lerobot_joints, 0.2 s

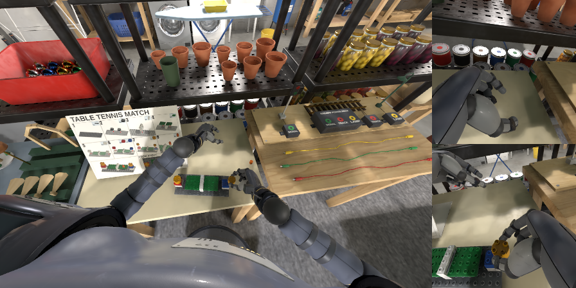R joints 3 35 -56 123 -8 -47 94, 367 0 848, 7 67 -73, 99 -11 0, 15, tips 16 25 124, 17 65 125, 7 45 63, -10 43 56, -22 41 51. L joints 5 22 -26 112 6 -50 81, 539 97 892, 34 -66 -67, -88 -47 1, 29, tips 15 -16 124, 15 -77 125, 7 -43 74, -10 -41 66, -22 -40 59. Torso joints 755. Camera 120 16 1455, 55 12 -83, 22 -98 0
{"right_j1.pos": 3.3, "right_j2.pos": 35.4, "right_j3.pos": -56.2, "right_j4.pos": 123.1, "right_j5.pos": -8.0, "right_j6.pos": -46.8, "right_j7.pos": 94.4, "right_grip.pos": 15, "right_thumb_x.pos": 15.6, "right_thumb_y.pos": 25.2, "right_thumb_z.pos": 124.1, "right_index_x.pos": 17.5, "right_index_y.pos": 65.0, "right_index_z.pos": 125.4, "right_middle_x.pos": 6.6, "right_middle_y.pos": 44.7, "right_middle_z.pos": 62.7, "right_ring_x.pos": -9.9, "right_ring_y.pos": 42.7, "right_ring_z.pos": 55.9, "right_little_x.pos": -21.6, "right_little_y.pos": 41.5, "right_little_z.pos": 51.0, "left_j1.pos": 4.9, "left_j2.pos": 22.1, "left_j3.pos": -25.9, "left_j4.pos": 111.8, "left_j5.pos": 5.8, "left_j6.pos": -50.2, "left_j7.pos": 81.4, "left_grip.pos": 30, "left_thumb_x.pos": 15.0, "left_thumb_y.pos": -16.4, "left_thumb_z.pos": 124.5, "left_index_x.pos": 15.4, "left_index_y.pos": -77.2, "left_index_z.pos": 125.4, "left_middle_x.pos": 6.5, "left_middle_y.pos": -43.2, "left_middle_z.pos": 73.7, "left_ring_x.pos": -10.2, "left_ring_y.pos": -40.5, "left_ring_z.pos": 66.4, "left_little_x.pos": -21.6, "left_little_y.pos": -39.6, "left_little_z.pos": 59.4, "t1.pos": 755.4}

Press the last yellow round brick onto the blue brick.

{"right_j1.pos": 11.3, "right_j2.pos": 37.0, "right_j3.pos": -60.8, "right_j4.pos": 121.5, "right_j5.pos": 2.7, "right_j6.pos": -43.2, "right_j7.pos": 87.7, "right_grip.pos": 0, "right_thumb_x.pos": 20.2, "right_thumb_y.pos": 57.3, "right_thumb_z.pos": 112.0, "right_index_x.pos": 20.6, "right_index_y.pos": 32.8, "right_index_z.pos": 110.4, "right_middle_x.pos": 6.6, "right_middle_y.pos": 44.8, "right_middle_z.pos": 62.6, "right_ring_x.pos": -10.0, "right_ring_y.pos": 43.0, "right_ring_z.pos": 55.7, "right_little_x.pos": -21.2, "right_little_y.pos": 41.5, "right_little_z.pos": 50.9, "left_j1.pos": 4.9, "left_j2.pos": 22.1, "left_j3.pos": -25.9, "left_j4.pos": 111.9, "left_j5.pos": 5.9, "left_j6.pos": -50.1, "left_j7.pos": 81.4, "left_grip.pos": 30, "left_thumb_x.pos": 14.9, "left_thumb_y.pos": -16.4, "left_thumb_z.pos": 124.5, "left_index_x.pos": 15.4, "left_index_y.pos": -77.2, "left_index_z.pos": 125.4, "left_middle_x.pos": 6.5, "left_middle_y.pos": -43.2, "left_middle_z.pos": 73.8, "left_ring_x.pos": -10.3, "left_ring_y.pos": -40.3, "left_ring_z.pos": 66.0, "left_little_x.pos": -21.4, "left_little_y.pos": -39.6, "left_little_z.pos": 59.5, "t1.pos": 755.4}
